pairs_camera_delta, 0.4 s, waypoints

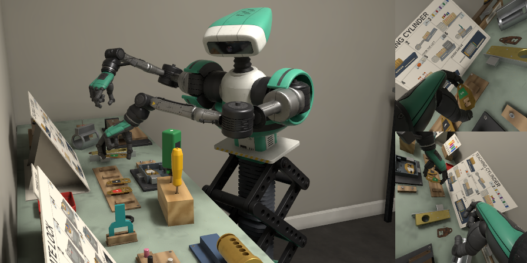R -361 -93 1884, 1 97 26, -42 24 -87, 30, tips 16 16 107, 16 78 108, 6 44 74, -10 41 66, -22 39 59. L -279 81 1658, -4 96 26, 100 5 -5, 69, tips 15 -5 124, 24 -89 125, 5 -88 125, -10 -41 57, -21 -40 52. Base. Camera 577, -1 -97 -26

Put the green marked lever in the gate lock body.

R: position x=+0 y=+0 z=+0 grip=-1 thumb thumb_x=+0 thumb_y=+0 thumb_z=+0 index index_x=+0 index_y=+0 index_z=+0 middle middle_x=+0 middle_y=+0 middle_z=+0 ring ring_x=+0 ring_y=+0 ring_z=+0 little little_x=+0 little_y=+0 little_z=-1 | L: position x=+53 y=+5 z=-22 rotation rx=+1.1 ry=+27.8 rz=+8.3 grip=-15 thumb thumb_x=+1 thumb_y=-11 thumb_z=+0 index index_x=-1 index_y=+5 index_z=+0 middle middle_x=+1 middle_y=+6 middle_z=-1 ring ring_x=+0 ring_y=+0 ring_z=-1 little little_x=+0 little_y=-1 little_z=-1 | base forward=+0 left=+0 turn_left=+0.0
